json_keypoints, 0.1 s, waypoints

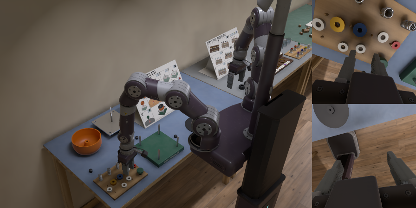R 285 -338 307, -1 0 -100, 0 -100 0, 94. L 348 384 76, 0 -1 -100, 31 -95 1, 35. Base. Camera -541 1013 1219, 61 -55 -57, -67 -74 0
{"right": {"points": [286.5, -338.4, 427.4, 285.0, -281.5, 307.4, 285.2, -395.5, 307.4]}, "left": {"points": [348.1, 385.1, 196.2, 356.8, 358.2, 76.3, 339.5, 410.6, 76.0]}, "base": [0.0, 0.0, 0.000]}

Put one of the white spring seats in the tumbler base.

{"right": {"points": [283.3, -339.7, 427.3, 283.2, -282.8, 307.3, 283.2, -396.8, 307.4]}, "left": {"points": [346.3, 383.5, 197.3, 354.7, 357.1, 77.3, 338.1, 409.7, 77.2]}, "base": [7.6, 34.3, 0.062]}
